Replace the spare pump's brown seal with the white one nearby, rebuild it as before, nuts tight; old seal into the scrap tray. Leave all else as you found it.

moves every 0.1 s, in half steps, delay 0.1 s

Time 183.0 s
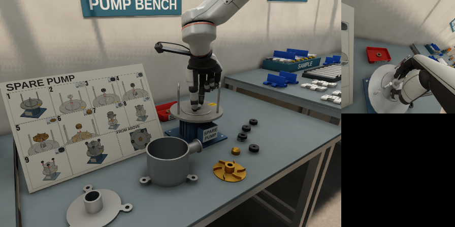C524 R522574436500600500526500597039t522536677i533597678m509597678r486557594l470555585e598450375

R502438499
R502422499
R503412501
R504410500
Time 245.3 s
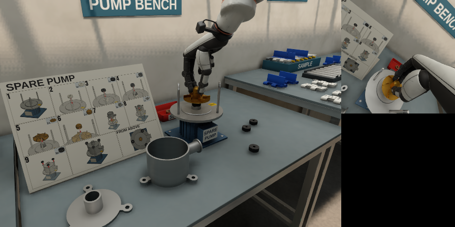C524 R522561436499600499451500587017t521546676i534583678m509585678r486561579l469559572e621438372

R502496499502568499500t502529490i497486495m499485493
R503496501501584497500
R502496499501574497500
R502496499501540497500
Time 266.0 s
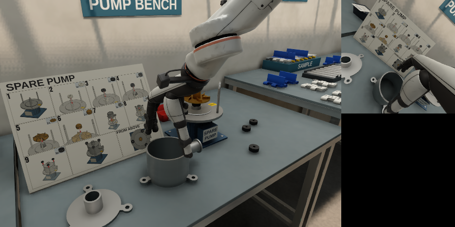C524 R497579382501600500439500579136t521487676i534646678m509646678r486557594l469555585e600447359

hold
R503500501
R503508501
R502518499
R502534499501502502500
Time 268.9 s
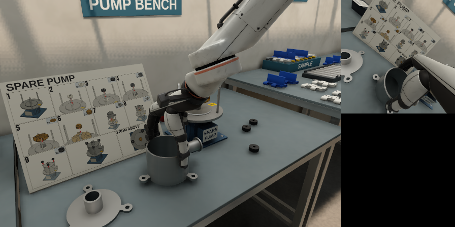C524 R497587381500600500440500580112t521501677i534634678m509634678r486558581l469559574e595450358

R503410501
R502396499
R502392499
R500392500
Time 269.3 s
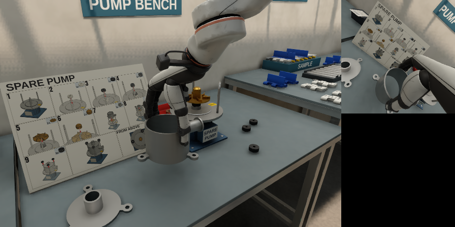C524 R498568381499600500441500580112t521501677i534634678m509634678r486560580l469560572e605444358

R501392502
R504394503
R507392510
R511396521
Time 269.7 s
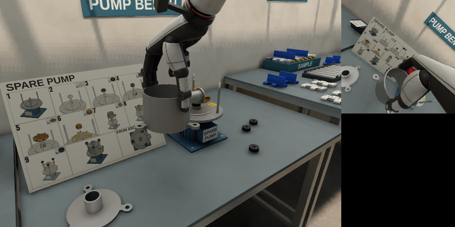C524 R498546382499600500440500580112t521501677i534634678m509634678r486560580l469560572e615439358

R520408539
R529422557
R538442575
R541458587
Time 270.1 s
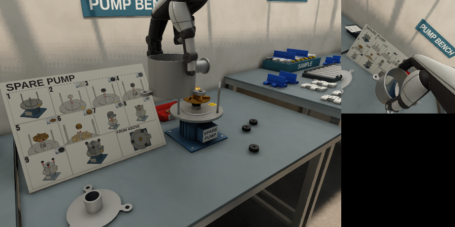C524 R502528391499600500440500580112t522501677i534634678m509634678r486560580l469560572e625436360

R544476592
R544486592
R544490592502500499500
R547490593
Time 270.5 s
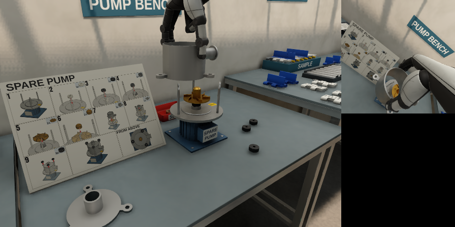C524 R511524411499600499440500580112t521501677i534634678m509634678r486560580l469560572e632435362

R547494593
R545504589
R536522572
R526536552
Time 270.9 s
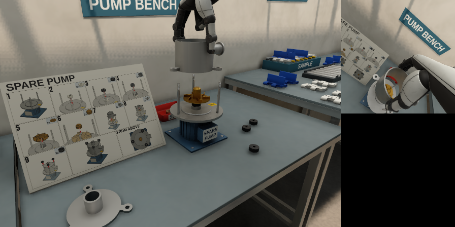C524 R520525431499600499440500580112t521501677i534634678m509634678r486560580l469560572e634434364

R515534526
R508522507
R504508498
R501500497
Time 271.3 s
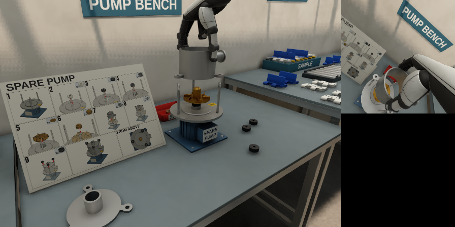C524 R522531436499600500440500580112t521501677i534634678m509634678r486560580l469560572e633435366

hold
hold
R504502500
R504508500
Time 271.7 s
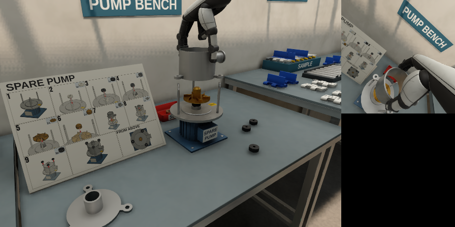C524 R522532436499600500440499580112t521501677i534634678m509634678r486560580l469560572e633435366

R504514500
R504516500
R503514501
R502510499
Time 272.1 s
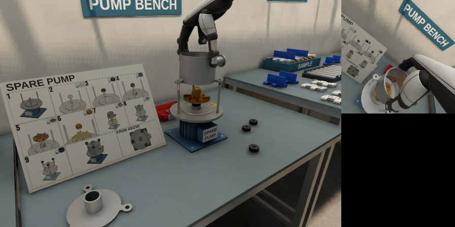C524 R522536436500600500440500580112t521501677i534634678m509634678r486560580l469560572e632435367

R502504499
hold
hold
R504506500
R504520498
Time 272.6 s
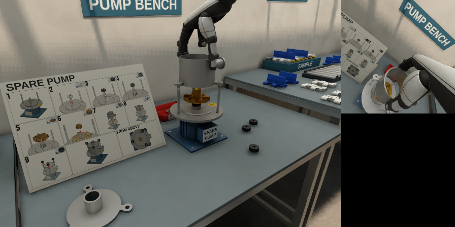C524 R522537436500600500440500580112t521501677i534634678m509634678r486560580l469560572e631435367

R502536499
R502546499
R504552498
R504552498
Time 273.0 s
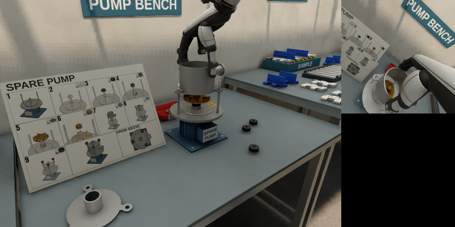C524 R522545436500600500440500580112t521501677i534634678m509634678r486560580l469560572e628436369

R503552501
R503550501
R502538499
R504526498
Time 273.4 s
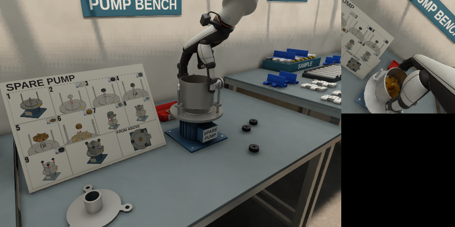C524 R522558436500600500440500580112t521501677i534634678m509634678r486560580l469560572e623438371

R504516498
R502512499
R503504501
R504504500
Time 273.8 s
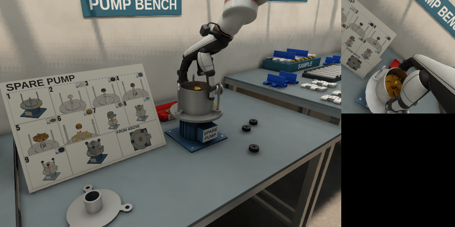C524 R522562436499600500440499580112t521500677i534634678m509634678r486560580l469560572e621438373

hold
Rt502531500i498483501m500485500r499501499
R504506498t502523501i498487501m500489500
R504502498t501508501i499496501m500496500r500501500
R504498500t500499500i501500500m500501500r501499500
Ri501501500m500501500
Rt499499500i500501500m500502500
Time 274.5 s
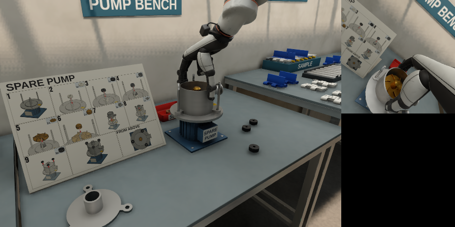C524 R522562436500600500440500580116t522498677i534636678m509636678r486560579l469560572e621438373

Rt499498500i500502500m500502500
Rt500494500i500506500m500507500r499500502l500499502
R502498499t500492499i500507500m500507500r499499505
Rt500494500l501497507
Rr500498509l501498504
Rt500499500l501498508
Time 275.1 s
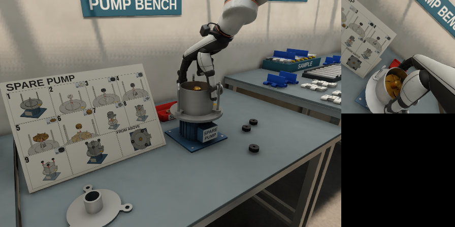C524 R522562436500600500440500580132t521490677i534644678m509643678r486559583l469558575e621438373

Rr500500505
Rr500500503l501499506
Rr500500503l501500502
Rl501500502
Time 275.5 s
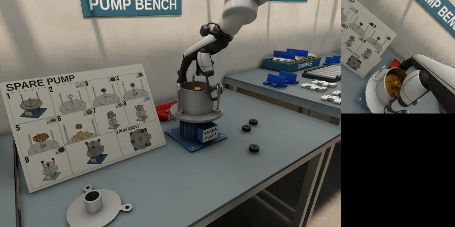C524 R522562436500600500440500580133t521490677i534644678m509644678r486558591l469556583e621438373

R502496499r500500502
R502488499
R502474499
R503454501
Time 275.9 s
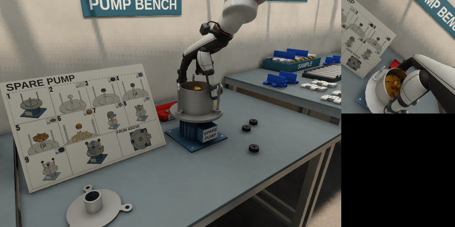C524 R522561436500600500440500580133t521489677i534644678m509644678r486557594l470556585e621438372

R504434500
R503420501
R498412496t500503500i499497500m500497500
R487420482499498498500t500508500i499491500m500491500
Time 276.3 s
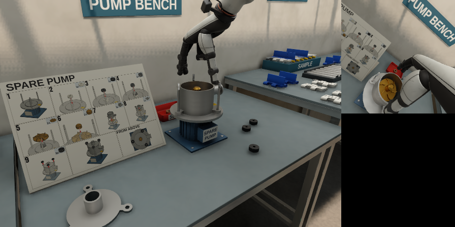C524 R522546436499600501440499580133t521490677i534644678m509644678r486557594l470556585e627436369

R472438462t500512500i500488500m500488500
R455476442t500511500i500488500m500488500
R444510428500498500500t500511500i500488500m500488500
R441532422t500511500i500488500m500488500
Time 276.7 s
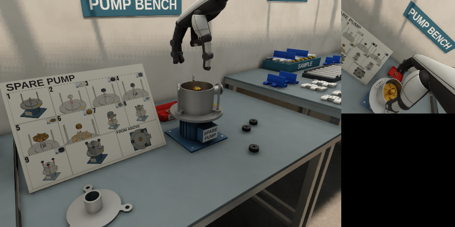C524 R515537427500600500440500580106t521502677i534630678m509630678r486557594l470556585e629435366

R441536422498498501500t500511500i500488500m500488500
R442536424498498501500t500510500i500488500m500488500
R442536424t500509500i500488500m500488500
R442536424501498502500t500509500i500489500m500488500
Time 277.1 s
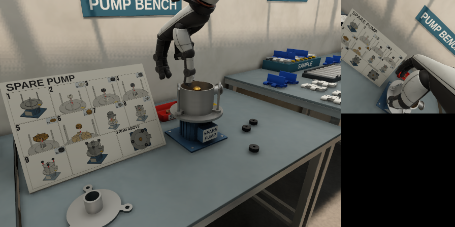C524 R502545410500600500439500579078t521515677i533614678m509615678r486557594l470556585e620438365

R443538426t500509500i500495500m500495500
R443538426498496501500t500502500i500499500m501500500
R443536426t501506499i500496499m500496499r500500499l500500499
R443534426499498503500t500501500i500498500m500498500r500499500
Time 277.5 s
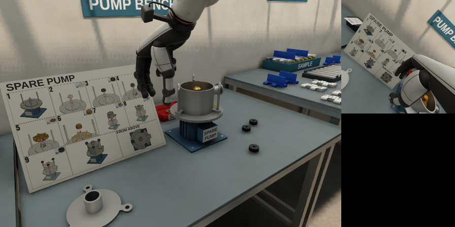C524 R489553393501600500437500578063t521523677i534607678m509608678r486557594l470556585e607443363

R444536423t500503500m500499500
R442536424t501514498i500494499m500495499r500500498l500500498
R443536426499498503500t500502500i500501500m500500501r500501500l500500501
R443536426t500506499i500497500m500496500r500501499l501500500
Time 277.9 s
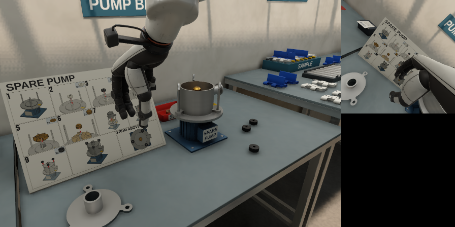C524 R476561377500600500437500578049t522532676i533602677m509603677r486557592l469556583e595450358

R444536425t499494501i500504501m500503501r500500502l501500501
R445538427500498500500
R446544428
R449556434499496503500
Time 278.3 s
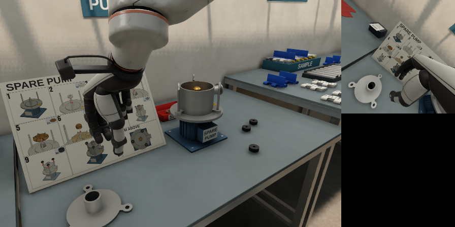C524 R463570360501600501436500577055t521529676i533605678m509605678r486557594l470556584e583461351

R456564444
R471568461
R485564479
R494548492
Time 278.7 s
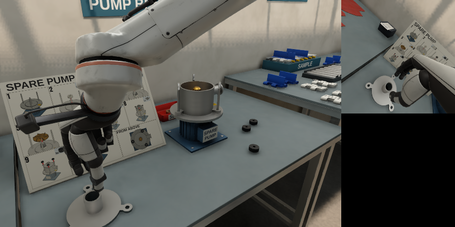C524 R455585349501600501435500576056t521528677i533605678m509605678r486557594l470556584e573475345

R499528498499498503500
R503510501
hold
hold
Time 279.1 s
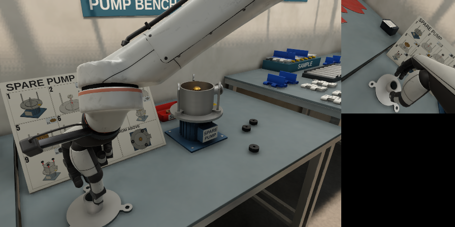C524 R454591349500600500434500576056t521528677i533605678m509605678r486557594l470556584e570479344

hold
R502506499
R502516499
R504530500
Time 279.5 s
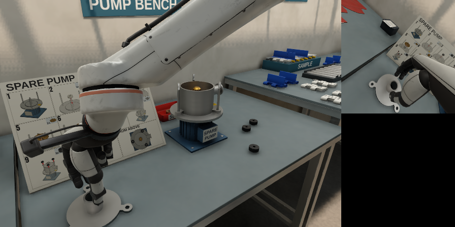C524 R454592349500600500434500575056t521528677i533605678m509605678r486557594l470556584e570480344

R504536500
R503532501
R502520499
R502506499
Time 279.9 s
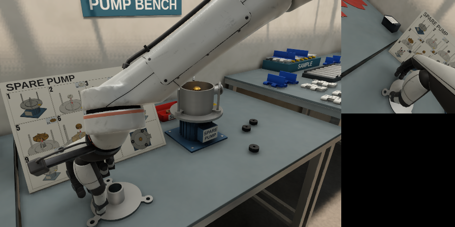C524 R454599349500600500434500575056t521528677i533605678m509605678r486557594l470556584e568483344

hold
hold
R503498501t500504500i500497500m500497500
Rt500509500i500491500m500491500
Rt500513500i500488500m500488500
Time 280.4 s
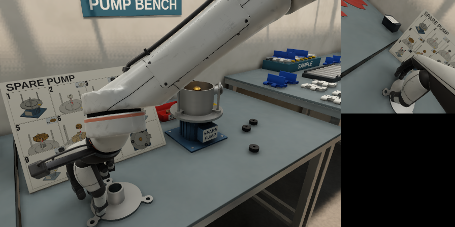C524 R454600349500600500434500575053t521530677i533604678m509604678r486557594l470556584e568484344

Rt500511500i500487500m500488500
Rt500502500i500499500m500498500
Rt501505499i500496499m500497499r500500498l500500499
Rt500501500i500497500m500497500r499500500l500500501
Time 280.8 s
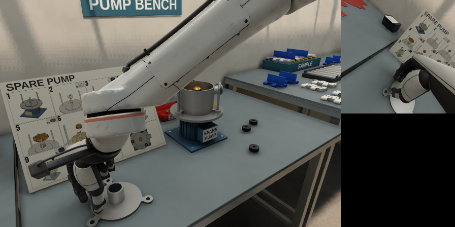C524 R454600349500600500434500575031t521540677i534593678m509593678r486557594l470556584e568484344

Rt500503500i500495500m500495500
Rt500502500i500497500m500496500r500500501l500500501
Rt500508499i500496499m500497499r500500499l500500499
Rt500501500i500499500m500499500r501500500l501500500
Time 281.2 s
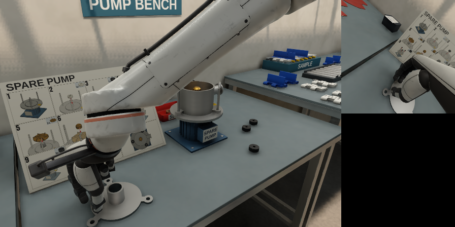C524 R454600349500600500434500575023t522544676i534588678m509588678r486557594l470556585e568484344

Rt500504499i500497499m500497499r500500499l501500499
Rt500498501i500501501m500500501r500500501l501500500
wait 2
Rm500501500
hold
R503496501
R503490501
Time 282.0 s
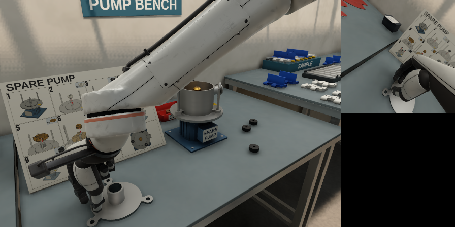C524 R454600349500600500434500575021t521545677i534587679m509588678r486557594l470556584e568484344

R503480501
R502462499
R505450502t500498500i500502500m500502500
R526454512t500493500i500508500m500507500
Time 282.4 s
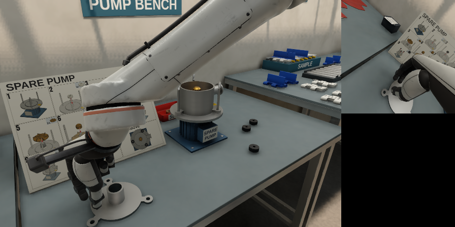C524 R454596349500600500434500575021t521545677i534587679m509588678r486557594l470556584e569482344

R548468525t500487500i500513500m500513500
R555480530t500484500i500515500m500515500
R551492526t500489500
R533504517
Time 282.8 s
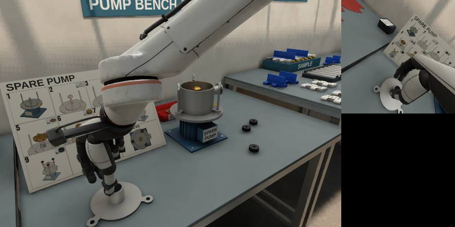C524 R462589353499600500434499575045t521534677i534600679m509600678r486557594l470556584e575471346

R515510508
R505506502
R504502500
hold
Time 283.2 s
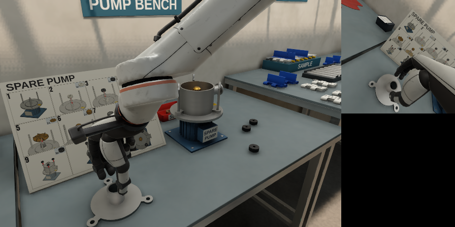C524 R466591355500600500434500575055t521528677i534605679m509605678r486557594l470556584e577469347

hold
R502506499
R502516499
R501530502
R501536502
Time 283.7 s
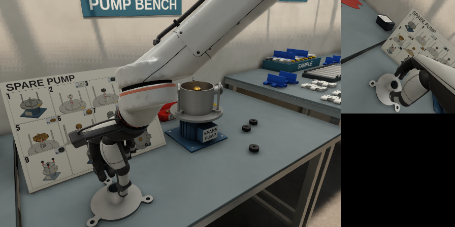C524 R466592355500600500434500576055t521528677i534605679m509605678r486557594l470556584e576470347

R503532501
R502520499
hold
R502500499
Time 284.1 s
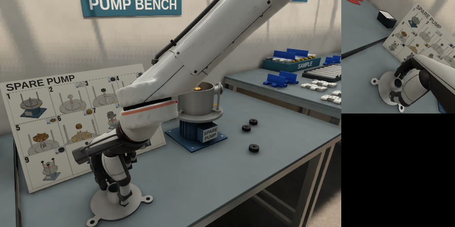C524 R466600355500600500434500576055t521528677i534605679m509605678r486557594l470556584e574474347

hold
Rt500505500i500496500m500497500
Rt500511500i500490500m500491500
Rt500514500i500486500m500488500
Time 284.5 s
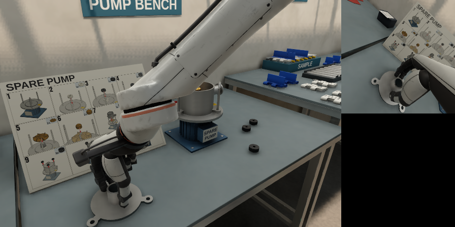C524 R466600355500600500434500576051t521530677i534603679m509604678r486557594l470556584e573474347

Rt500512500i500487500m500488500
Rt500504500i500493500m500494500
Rt500505498i499496498m500498498r500500499
Rt501515495i499493497m500494497r500500496l500500497
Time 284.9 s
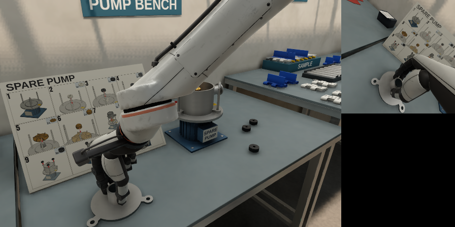C524 R466600355500600500434500576033t521538678i534592679m509594679r486557594l470556584e574474347

Rt502524492i498489496m499490495l500500496
R503496501t503526492i498488496m499489496r500500496l501500496
Ri498487497m499488496r500500496l501501496
Ri498487496r500500496
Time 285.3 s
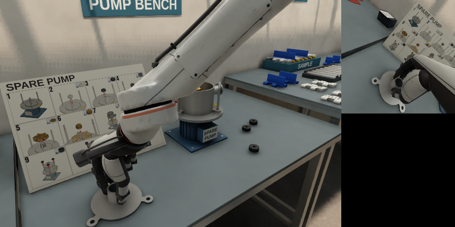C524 R466600355500600500434500575031t521541676i534592678m508594678r486557590l470556580e573474347

Rt502524493r500501496l501501497
Rr500501496l500501497
hold
Rm500489496r499501496l500501497
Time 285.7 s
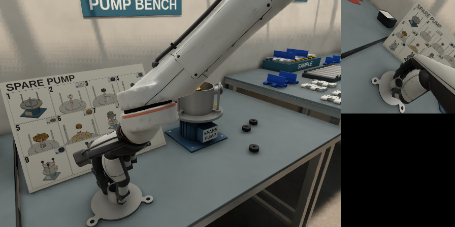C524 R466600355500600500434500576031t521540676i534591678m508593678r486557585l470557576e573474347

hold
R502494499r500501497l500501497
hold
Rr500502498l500501499
